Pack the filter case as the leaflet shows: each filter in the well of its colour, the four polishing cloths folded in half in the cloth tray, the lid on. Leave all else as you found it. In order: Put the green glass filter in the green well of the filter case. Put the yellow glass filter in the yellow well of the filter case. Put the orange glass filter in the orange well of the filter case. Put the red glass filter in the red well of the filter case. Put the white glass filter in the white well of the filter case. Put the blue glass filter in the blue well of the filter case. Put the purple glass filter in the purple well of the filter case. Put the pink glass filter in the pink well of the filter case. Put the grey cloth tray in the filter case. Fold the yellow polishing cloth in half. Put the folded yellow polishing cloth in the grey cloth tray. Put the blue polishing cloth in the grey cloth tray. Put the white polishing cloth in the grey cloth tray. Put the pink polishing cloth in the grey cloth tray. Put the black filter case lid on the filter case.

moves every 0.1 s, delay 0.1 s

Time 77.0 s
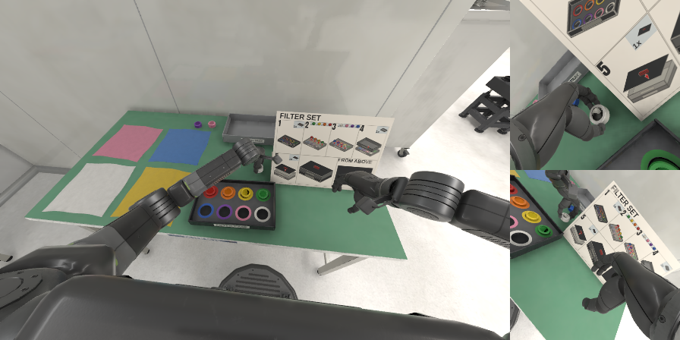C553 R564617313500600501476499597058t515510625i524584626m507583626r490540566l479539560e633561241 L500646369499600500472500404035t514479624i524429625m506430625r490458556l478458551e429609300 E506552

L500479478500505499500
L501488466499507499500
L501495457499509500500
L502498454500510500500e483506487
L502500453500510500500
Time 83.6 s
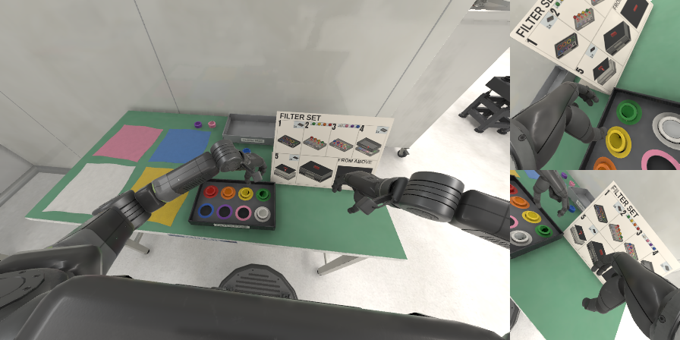C553 R565617313500600501476499597058t515510625i524584626m507583626r490540566l479539560e633561241 L496637350500600499433499426055t515488625i524418626m506418625r490460566l479461560e411606296 E506552

L489498547
L489497546500502499500
L488498547500503499500
L488498547501503500500
L488498547501503500500
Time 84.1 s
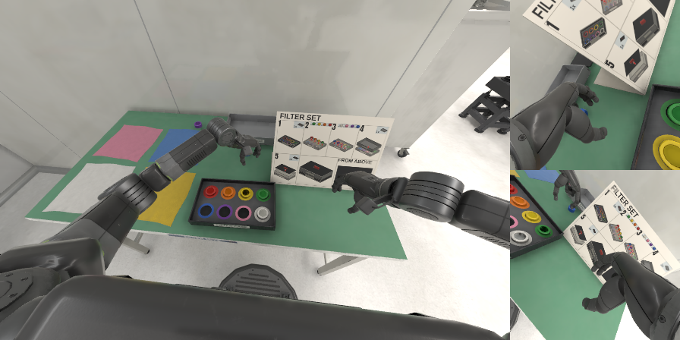C553 R565617313500600501476499597058t515510625i524584626m507583626r490540566l479539560e633561241 L491637374500600499429500430055t515488625i524418626m506418625r490460566l479461560e415599304 E506552

L489498546501503500500
L489501546501503500500
L490507543
L493518531500501500500
L496526517
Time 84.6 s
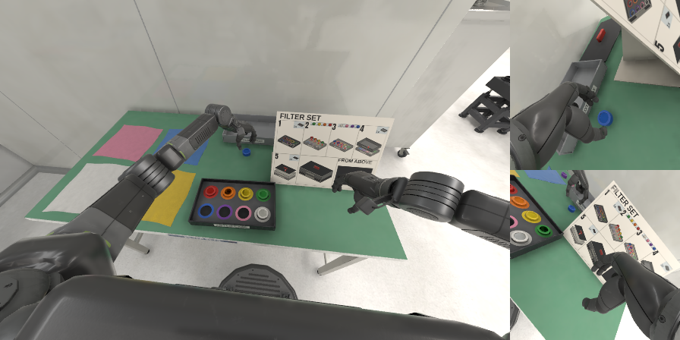C553 R565617313500600501476499597058t515510625i524584626m507583626r490540566l479539560e633561240 L486638396500600500426500433055t515488625i524418626m506418625r490460566l479461560e428590313 E506552

L498527506
L498521502
L499517500501500500500
L499516500
L500514499
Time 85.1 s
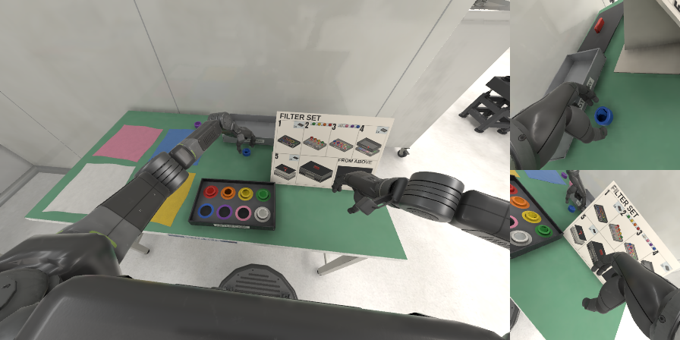C553 R565617312500600501476499597058t515510625i524584626m507583626r490540566l479539560e633561240 L485650400500600500426500433055t515488625i524418626m506418625r490460566l479461560e437590315 E506552

L499511499
L499506499
L499502499
hold
hold
hold
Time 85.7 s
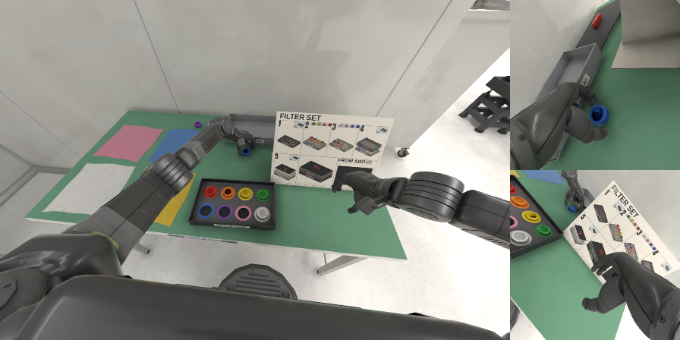C553 R565617313500600501476499597058t515510625i524584626m507583626r490540566l479539560e633561240 L485654400500600500426500433055t515488625i524418626m506418625r490460566l479461560e440590314 E506552

hold
hold
hold
L499498498
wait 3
Lt500496500i500503500m500503500
Lt500494500i500505500m500505500
Lt500494500i500505500m500505500
